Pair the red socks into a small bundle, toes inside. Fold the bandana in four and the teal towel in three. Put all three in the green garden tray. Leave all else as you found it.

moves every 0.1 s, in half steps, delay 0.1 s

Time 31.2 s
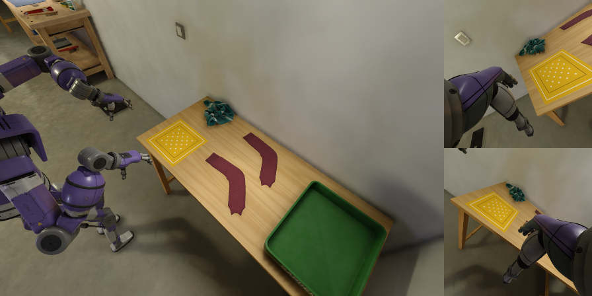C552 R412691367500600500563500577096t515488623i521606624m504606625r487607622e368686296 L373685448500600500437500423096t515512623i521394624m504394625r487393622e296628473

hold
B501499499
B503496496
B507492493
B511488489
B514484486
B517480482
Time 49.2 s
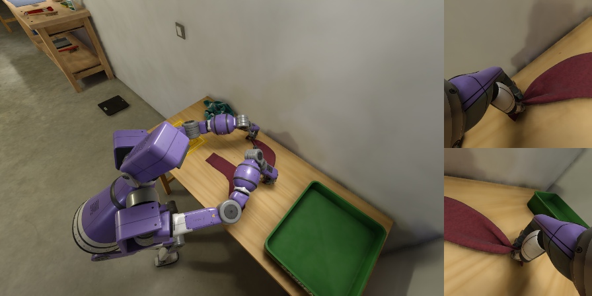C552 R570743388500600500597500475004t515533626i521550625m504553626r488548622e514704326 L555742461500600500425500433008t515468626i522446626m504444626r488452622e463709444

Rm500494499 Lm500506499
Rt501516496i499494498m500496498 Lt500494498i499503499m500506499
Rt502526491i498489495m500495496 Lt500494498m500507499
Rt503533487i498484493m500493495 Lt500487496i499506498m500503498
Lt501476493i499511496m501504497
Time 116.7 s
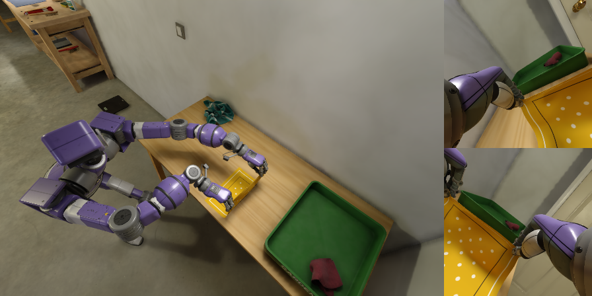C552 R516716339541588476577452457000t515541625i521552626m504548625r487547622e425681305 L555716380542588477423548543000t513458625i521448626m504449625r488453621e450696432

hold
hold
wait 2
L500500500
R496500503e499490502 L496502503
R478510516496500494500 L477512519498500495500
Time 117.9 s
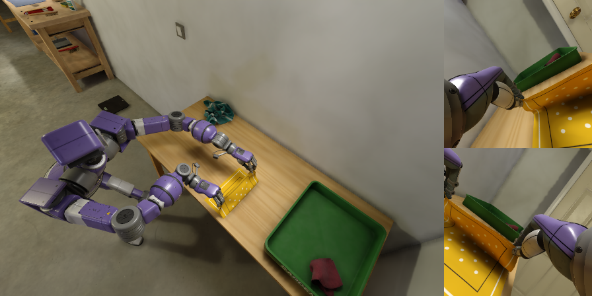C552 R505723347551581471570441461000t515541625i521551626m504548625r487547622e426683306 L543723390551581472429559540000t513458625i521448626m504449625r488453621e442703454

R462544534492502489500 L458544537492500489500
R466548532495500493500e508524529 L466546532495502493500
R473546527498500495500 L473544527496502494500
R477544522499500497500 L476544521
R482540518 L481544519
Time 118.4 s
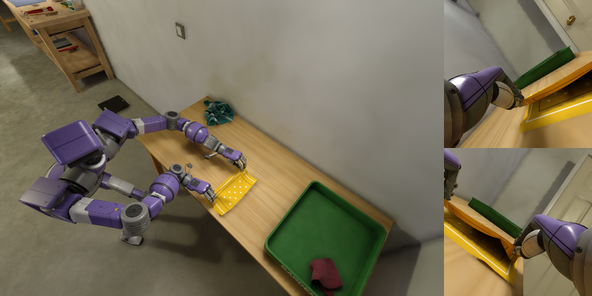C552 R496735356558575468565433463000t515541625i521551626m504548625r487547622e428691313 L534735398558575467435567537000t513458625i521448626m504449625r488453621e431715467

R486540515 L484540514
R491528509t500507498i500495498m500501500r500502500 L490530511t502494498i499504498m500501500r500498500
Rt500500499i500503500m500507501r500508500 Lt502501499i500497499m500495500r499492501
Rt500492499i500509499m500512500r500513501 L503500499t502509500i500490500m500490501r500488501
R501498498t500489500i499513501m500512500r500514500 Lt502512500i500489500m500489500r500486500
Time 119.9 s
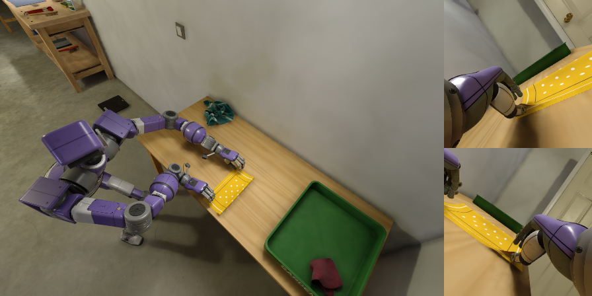C552 R493739359556577469567436462021t514527625i521564626m504563625r487564621e428695315 L530739402556577468433564538023t515474625i521437626m504437625r487436622e427717470

R487454511511500519500t501503499 L489454512511500519500t500495499
R495446506511500522500 L493448510511500522500
R498458504508500515500 L495456504510500516500
R499480502t500501500
R499496502501500503500 L500496500501500503500
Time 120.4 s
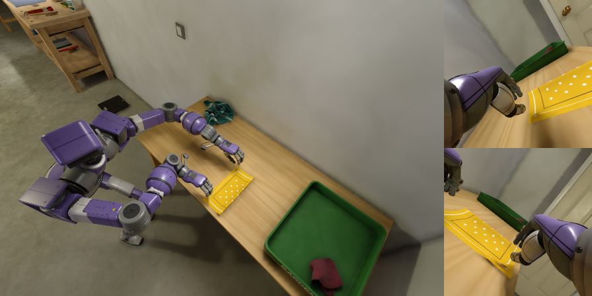C552 R490728362544586475575450458018t515530624i521564626m504563625r487564621e428688313 L527728405544586475425550543019t515470624i521437626m504437625r487436622e429704473

hold
hold
R500500496501498498500t500499500m500501500r500501500 L494500495t500501500i500499500m500499500r500499500
R492500480499488497500t500494500i500506500m500506500r500506500e491488461 L468498470t500506500i500493500m500493500r500494500
R483498460499476497500t500488500i500512500m500512500r500511500e479480426 L439496444499498497500t500512500i500488500m500488500r500489500
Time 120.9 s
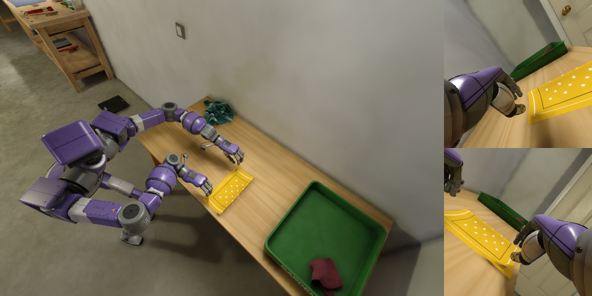C552 R490728362544587476576450459019t515530624i521564626m504564625r487564621e427688312 L526728404543587475424550543019t515471624i521437626m504436625r487435622e429704473

R476494450500470496500t500484500i500516500m500516500r500515500 L423494431498498495500t500516500i500484500m500484500r500489500
R475494449500468496500t500482500i500518500m500517500r500517500 L420496428497498496500t500518500i500482500m500483500r500484500
R477496452499468497500m500512500r500513500 L421496430497498496500t500515500i500485500m500486500r500486500e504516493
R480494451499468497500 L421496430r500488500e509514487
R479494449500468496500 L422494429499498497500e515518479
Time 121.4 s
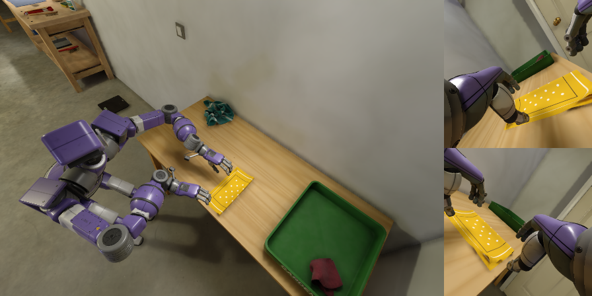C552 R484727349552585489583447481061t515509624i521585626m504585625r487586621e419684290 L506727386547584475426554540064t515493624i521413626m504414625r487415622e428708473

R477494448500468496500 L420496428499498497500e521522468
R478496451499468497500 L424498429497498496500
R478494451499468497500 L422496429
R478494451500468496500e414500427 L420496428499500497500
R478496451500470496500 L425496432499500497500
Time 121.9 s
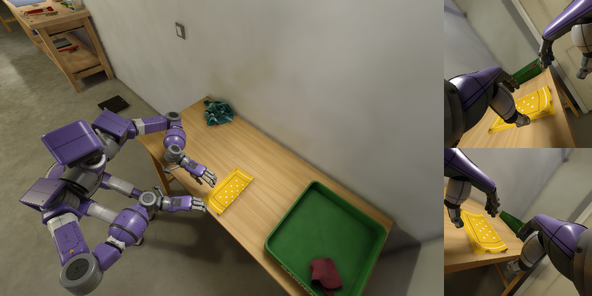C552 R479725337556583504582444506064t515507624i521586626m504586625r487587621e402684268 L486725367550583474427556538069t515495624i521411626m504412625r487411622e433714464

R486498470501480498500 L454498458e519512458
R496498491 L482498486
hold
L502502501500500500500
hold
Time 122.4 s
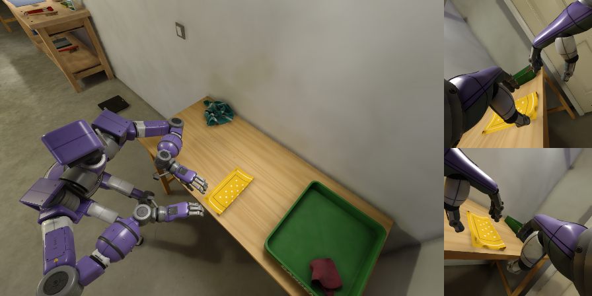C552 R476724332556582511580443516064t515507624i521586626m504586625r487587621e390684259 L478725360551582474427557538069t515495624i521411626m504412625r487411622e438718456

hold
R500500500
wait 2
B500497503
B501494506
B501491509
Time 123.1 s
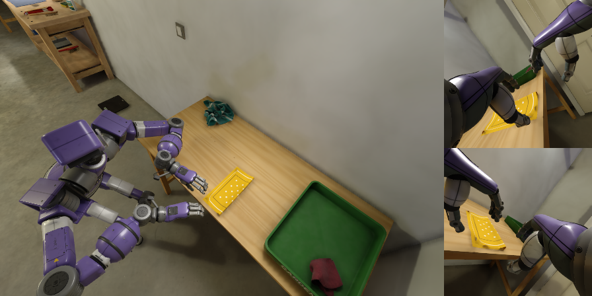C552 R477724332556582511580443516064t515507624i521586626m504586625r487587621e391684259 L478725360551582474427557537069t515495624i521411626m504412625r487411622e437718456

B502489511
B502487513
B502484516
L500500500 B503481519
B503478522
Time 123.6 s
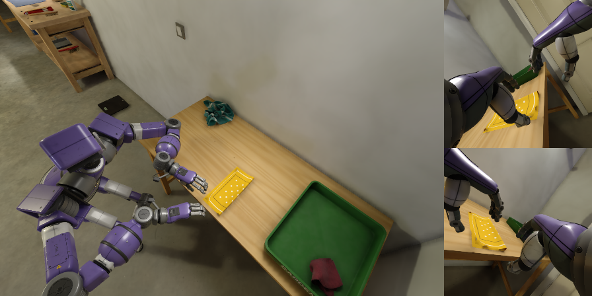C552 R478724332556582514580443520064t515507624i521586626m504586625r487587621e395684255 L478725360552582476425557534069t515495624i521411626m504412625r487411622e433718454

B504476525
B504473527
B504471529
B505470530
B505469532
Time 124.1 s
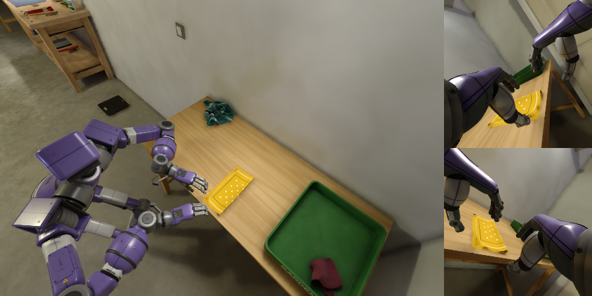C552 R481724331554582519577443527064t515507624i521586626m504586625r487587621e406684248 L479725359554582482422557526069t515495624i521411626m504412625r487411622e425718449

B506466535
B506464537
B506463537
B506462538
B507460540
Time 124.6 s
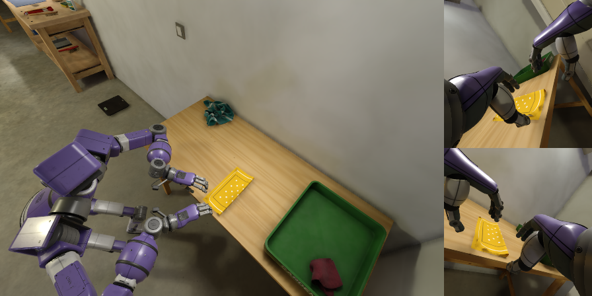C552 R485724332551582526573443537064t515507624i521586626m504586625r487587621e421684240 L479725360556582489420557516069t515495624i521411626m504412625r487411622e415718441

B507461540
B507460541
B507459542
B507458542
B507459542
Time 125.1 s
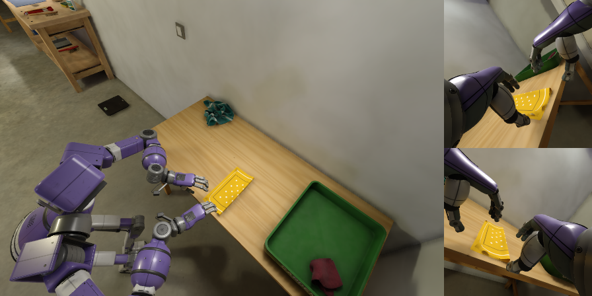C552 R490724333547582533567443548064t515507624i521586626m504586625r487587621e440684232 L480725359557582497418557504069t515495624i521411626m504412625r487411622e404718431

B507459542
B506460541
B506460540
B506461539
B507462539
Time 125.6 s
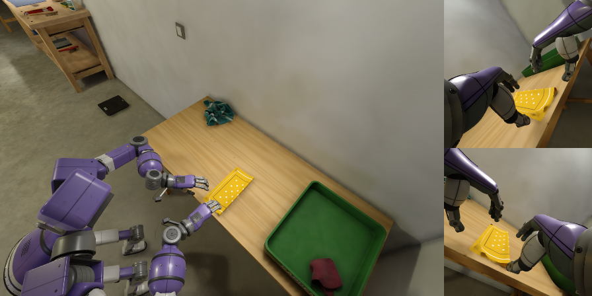C552 R495724335541582540559443557064t515507624i521586626m504586625r487587621e460684228 L481725359557582506419557491069t515495624i521411626m504412625r487411622e395718419

B507463538
B506464537
B505466534
B505468533
B505469532
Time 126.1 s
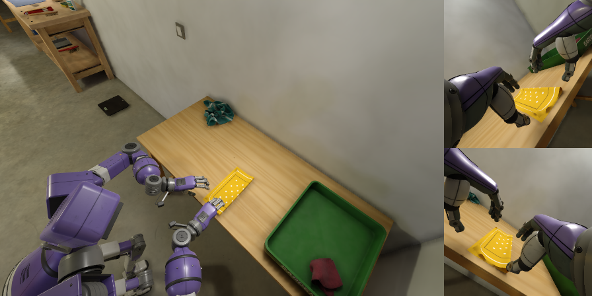C552 R498724337535582545551443564064t515507624i521586626m504586625r487587621e479684226 L481725359556582514420557481069t515495624i521411626m504412625r487411622e388718407

B505471530
B504473527
B504475525
B503477522
B503480520
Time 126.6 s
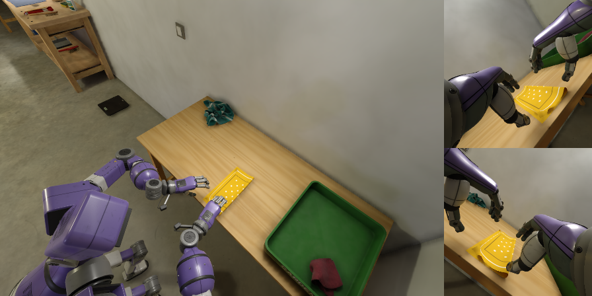C552 R501724339531582549544443569064t515507624i521586626m504586625r487587621e494684227 L482725360554582519423557473069t515495624i521411626m504412625r487411622e384718397

B502484517
B502486514
B502489511
B501491509
B501494506
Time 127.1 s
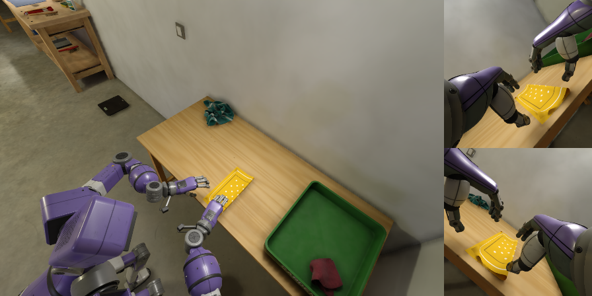C552 R503724340528582550540443571064t515507624i521586626m504586625r487587621e502684228 L482725360553582522424557469069t515495624i521411626m504412625r487411622e383718391

hold
hold
hold
hold
hold
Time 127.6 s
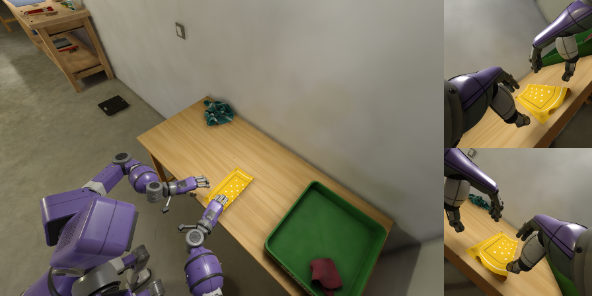C552 R503724341528582550539443572064t515507624i521586626m504586625r487587621e503684228 L482725360553582523425557468069t515495624i521411626m504412625r487411622e383718390

R500504500t500502500m500499500r500499500 L501504498t500498500i500499500m500501500
R498524495t500506500i500496500m500495500r500495500 L502524492t500494500i500503500m500505500r500504500
R498546490 L505546487
R499556488i500496500m500496500r500495500 L506556483t500495500m500505500r500504500
R499558488500502500500i500499500m500499500r500498500e501534498 L507558481500502500500i500504500r500504500
R499556488t500506500i500497500m500498500e500530500 L505556482i500504500
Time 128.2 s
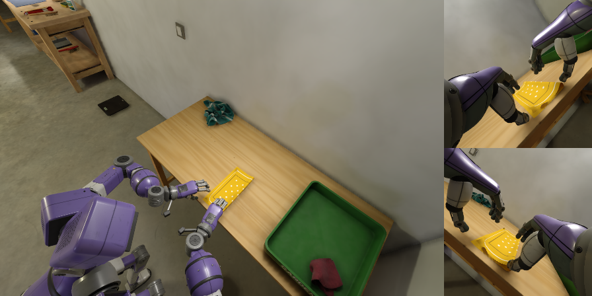C552 R502734339528582550540443572054t515513624i521583626m504581625r487582621e504691227 L483734357553582522425557468059t515490624i521414626m504417625r487415622e383724387

R498554490t500501500i500499500m500499500 L504554484t500498500i500500499r500502500
R500548491t500504500i500497500m500498500 L504546488t500493500i500502500m500502500e498522490
R501540494t500497500i500499500m500501500 L505540491t499500500i500501500m501500500e497516492
R499532497 L502532496t500501500e496512494
R498524499t500499500m500499500r500497500 L499526497t500501500i500502500m500501500r500502500
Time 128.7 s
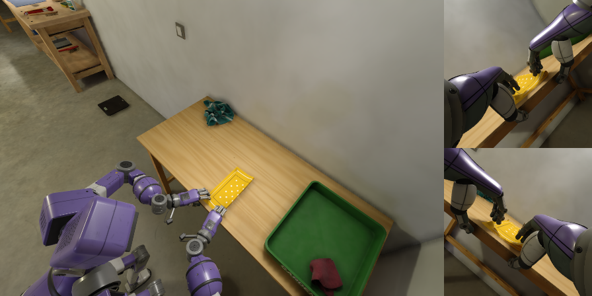C552 R502745337528582550540443571049t515516624i521580626m504580625r487581621e504697227 L484745354553582522424557469052t515485624i521417625m504419625r487417622e383729385

R498514499i500498500r500498500 L499514497501500498500t500496500r500506500
R496502498503500499500t500503500i500497500m500497500r500498500 L497504496t500493500i500503500m500502500
R496502495504500497500i500498500m500499500r500495500 L498502495501500498500t500498500i500504500m500504500r500502500
R496502495t500506499i500496499m500498499 L498502495502500496500t500497500i500503500m500502500r500502500
R496500498503500499500t500504500i500495500m500495500 L498500495t500499500m500502500
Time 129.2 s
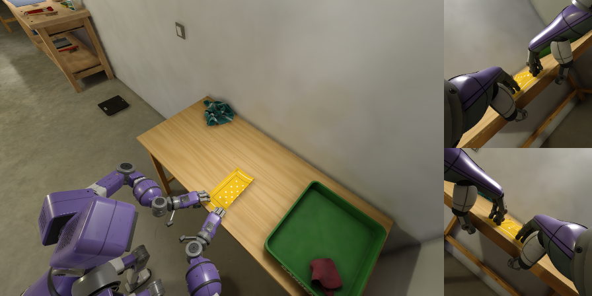C552 R502748336529581552539441570049t515516624i521579626m504580625r487578622e503700227 L484748353554581523425559469049t515482624i521419626m504418625r487423622e382731384

R496498498503500499500t500504500r500497500 L498500495499500497500t500497500i500505500m500505500r500504500
R495498497504500497500t500503500i500495500m500495500 L498498495500500496500
R495500497504500497500t500503500i500494500m500495500r500496500 L496498494t500496500i500505500m500505500r500504500
R495500497t500503500i500494500m500495500 L496500495502500496500i500506500m500505500
R497500496503500499500t500503500m500495500r500495500 L497500496t500496500i500506500m500505500r500505500
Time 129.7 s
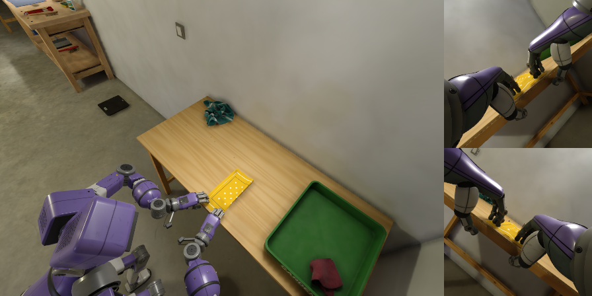C552 R501747336531578554538438568037t515522624i521574626m504574625r487572622e503702225 L484748351557578524428562470041t515479624i521424626m504423626r488427622e381733383

R497500496504500497500t499503500i500494500m500494500 L498498495502500496500t500496500i500506500m500506500
R496500495t500501499i500497499m500498499r500495500 Lt500496500i500507500m500506500r500505500
R495500497503500499500t500506499i500494499m500497499r500496500 L498500495502500496500t500496500i500507500m500506500
R496500498503500499500t500503500i500494499m500494499r500496500 L498500495502500496500t500496500i500507499m500506499r500505500
R497498496504500497500i500495500m500495500 L498500495t500496500i500507499m500507499
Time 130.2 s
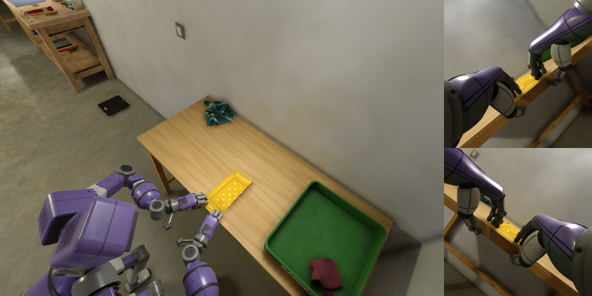C552 R499747335532577556537436567029t515525624i521569625m504570625r487566622e503703225 L483747351560576525430565470030t515474624i521430626m504429626r488433622e381734382

R497498496504500497500t500501501i500495500m500496500r500496500 L498500495501502498500t500499499i500504499m500502499r500505500
R495498497t500503500i500495500m500495500 L498500495502500496500t500495499i500506499m500503499r500504500
R495498497503500499500t500504500i500494500m500495500r500495500 L497500496502500496500t500496500i500505500m500505500r500505500
R495498497504500497500t500504500i500494500m500495500 L498498495502500496500t500497500i500505500
R496498498504500497500t500504500i500494500m500495500r500495500 L498496495502500496500t500498501i500506500m500504501r500505500
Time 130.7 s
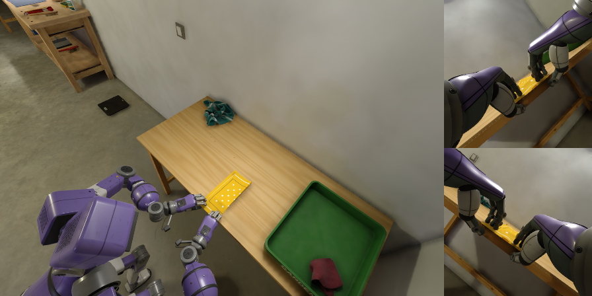C552 R499746334533574558536433565019t515530624i521563626m504564625r487561622e502704224 L483746349562574526432567472019t515469624i521435626m504435625r488439622e380735381

R496498498503500499500t500504500i500493499m500494500r500495500 L498498495t500497500i500507499m500506499
R496498498503500499500t500504500i500492499m500494500r500495500 L497498496501500498500i500507499m500506499r500505500
R496498498503500499500t499504500i500492499m500494499r500495500e502494501 L499498497501500498500t500495500i500507500m500506500r500506500
R498498499t499504500i500493499m500493499r500495500e502494501 L500498500i500506500m500505500r500506500
R500498500t500504500i499492499m500493499r500495500 L500498500t499496500i500507500m500505500r500506499
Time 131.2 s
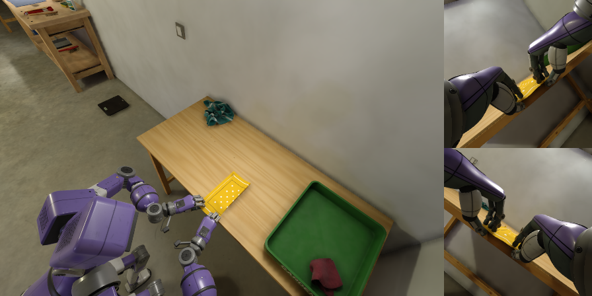C552 R498745333534572561535431563006t515535624i522557626m504557626r487554622e502705223 L482745348564572527433569473008t516465624i521442626m504442625r487446622e380736381

Rt500505500i499493499r500495500 Lt499495500i500508499m500506500r500505499
R502500501t500505500m501494500 L500500500t500495500i500508498m500506500
R502500501t500507500i500498499m501493500 L502500501t500494499i499505498m500507499
Rt500509499m501494499 L502500501t500492499m500508498
R501502498t500509499m500498499 Lt500491499m501503498
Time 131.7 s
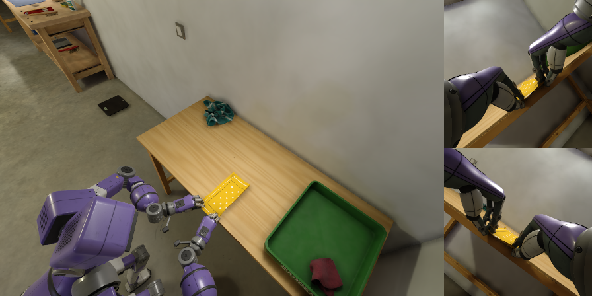C552 R498744334534572561535430562000t515537626i521553626m504551627r487547622e502704223 L482744348564572527434570473000t515462625i522447626m503447627r487453621e381736381

R500500500t500507497i499494498m500496497 L499500502t501493498i500506499m501504498
Rt501511496i499491498m500494497 Lt502489496i500509497m501505497
hold
L502500501t501489496
Li499507498
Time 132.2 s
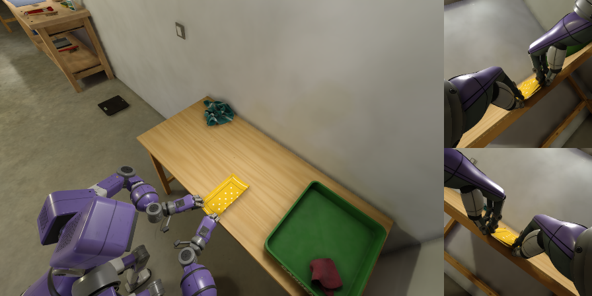C552 R497744334534572561535430563000t514538626i521552626m503550627r487547622e502704223 L482744348564572527434569473000t515461625i522448626m504449626r487453621e381736381

hold
hold
hold
hold
R506476505 L506478505e509482509
R511452513 L512452511e517470515
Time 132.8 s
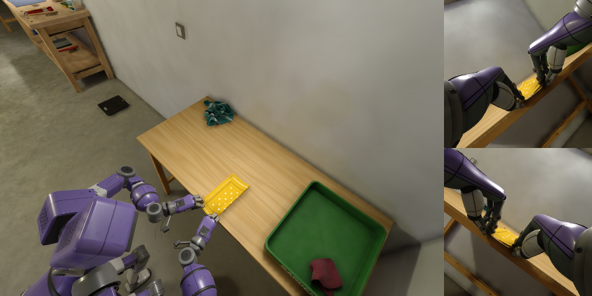C552 R497744334534572561535430563000t514538626i521551626m503550627r487547622e502704223 L482744348564572527433569473000t514461625i522449626m504450625r487453621e381736381

R518434518497500501500 L518432518497500501500e525462517
R520428522495500504500 L521428520495500504500e527458518
R525416526495500506500 L526418524495500506500e531448518
R527408530492500507500 L528410528492500507500e533440519
R529406531492500507500 L529406531492500507500e534436517
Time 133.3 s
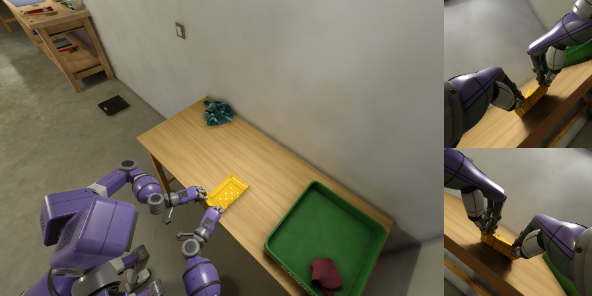C552 R502727338532574559537433564000t514538626i521551626m503550627r487547622e503692225 L487727353562574525432567471000t514461625i522449626m504450625r487453621e387725385

R531406532491500509500 L528404532492500507500e531436514
R531402532491500509500 L531400532491500509500e533432510
R531400532491500509500 L531402532491500509500e533432506
R530402529491500509500e487440525 L529402531491500509500
R530400529491500509500e493466530 L529400531491500509500
